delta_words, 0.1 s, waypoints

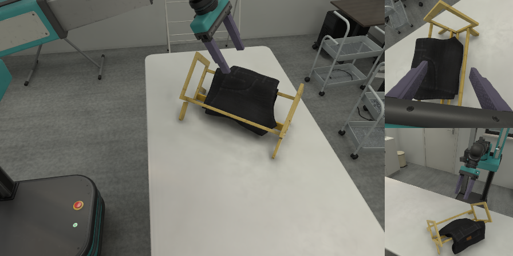R 116 447 707, 48 88 -1, -48 26 -84, 87. Camera 742, 0 73 69, 100 0 0

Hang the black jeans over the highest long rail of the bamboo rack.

R up 6 near 1 tipaway 0
